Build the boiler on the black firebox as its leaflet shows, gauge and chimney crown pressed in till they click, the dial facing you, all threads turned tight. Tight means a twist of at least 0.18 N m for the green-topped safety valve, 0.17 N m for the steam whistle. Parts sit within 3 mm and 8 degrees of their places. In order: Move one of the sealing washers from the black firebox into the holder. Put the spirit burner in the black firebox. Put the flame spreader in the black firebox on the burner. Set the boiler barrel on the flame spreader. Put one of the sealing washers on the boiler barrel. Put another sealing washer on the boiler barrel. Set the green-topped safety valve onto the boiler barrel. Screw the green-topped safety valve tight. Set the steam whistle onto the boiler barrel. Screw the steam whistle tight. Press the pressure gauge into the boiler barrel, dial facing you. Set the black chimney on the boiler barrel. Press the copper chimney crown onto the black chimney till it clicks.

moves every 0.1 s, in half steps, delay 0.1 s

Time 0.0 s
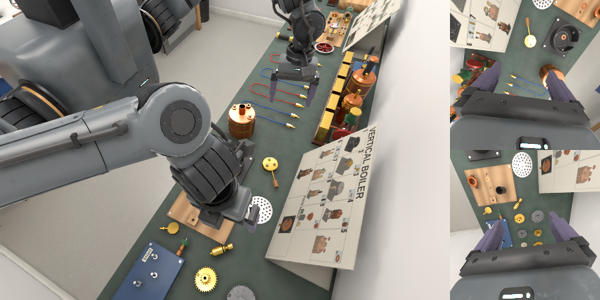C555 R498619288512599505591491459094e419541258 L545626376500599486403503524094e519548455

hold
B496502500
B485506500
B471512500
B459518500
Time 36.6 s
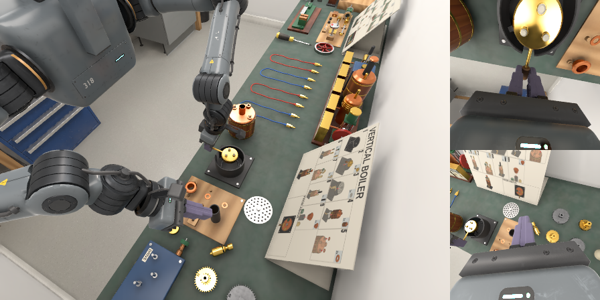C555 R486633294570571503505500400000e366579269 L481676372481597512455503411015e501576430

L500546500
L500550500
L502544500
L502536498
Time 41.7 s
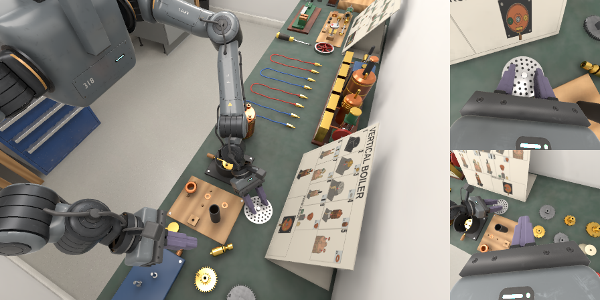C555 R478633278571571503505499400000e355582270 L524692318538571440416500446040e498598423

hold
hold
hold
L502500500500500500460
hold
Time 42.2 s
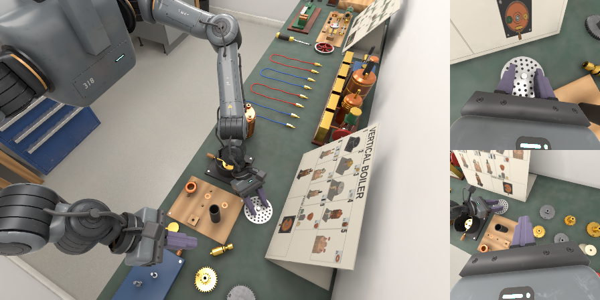C555 R478633278571571503505500400000e355582270 L524692318538571440416500446040e497599422

L500500500
hold
hold
hold
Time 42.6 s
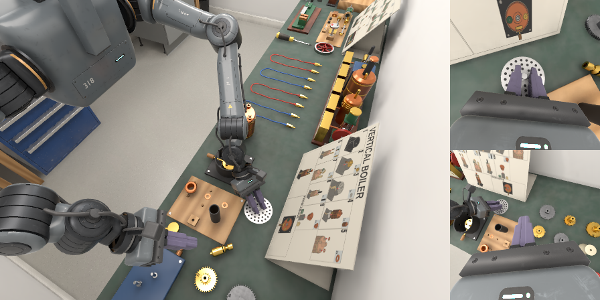C555 R478633278571571503505500400000e355582270 L524692318538571440416500446014e497599422

hold
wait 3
L500492500
L500482502
L497466506
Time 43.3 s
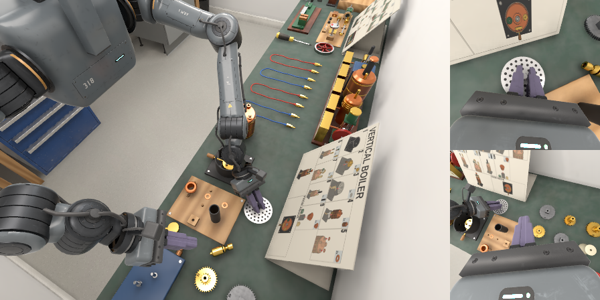C555 R478634278571571503505500400000e355582270 L524691318538571440416500446013e498599422

L493452513
L485442529
L478442544
L471450558e522450548
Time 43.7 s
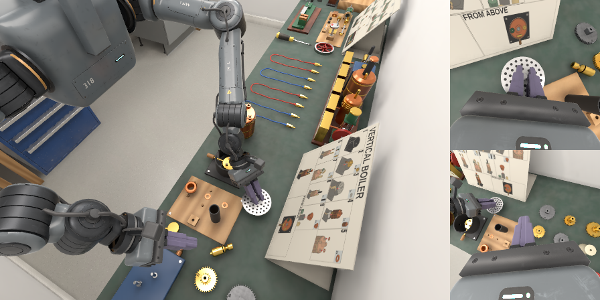C555 R478633278571571503505500400000e355582270 L521680323538571440416500446013e501592427

L466460565
L463468571
L461476577
L459482579
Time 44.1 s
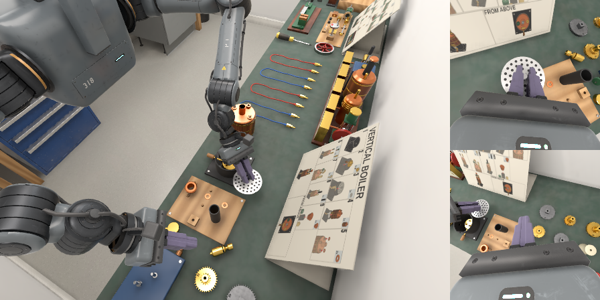C555 R478633278571571503505500400000e355582270 L514672338538571440416500446013e505582439

L459488579e509480555
L459496575e505482551
L464502569
L473510554
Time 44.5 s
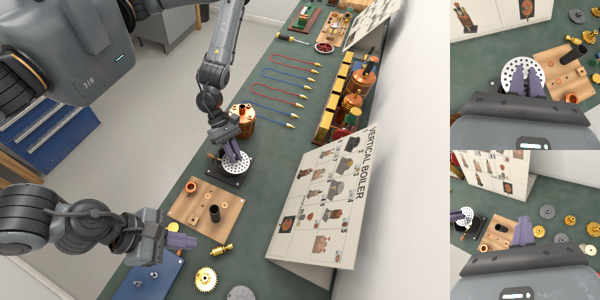C555 R478634278571571503505500400000e355582270 L504670354538571440416500446013e507577452

L483516537500498500500
L490516517
L497512506
L500506502
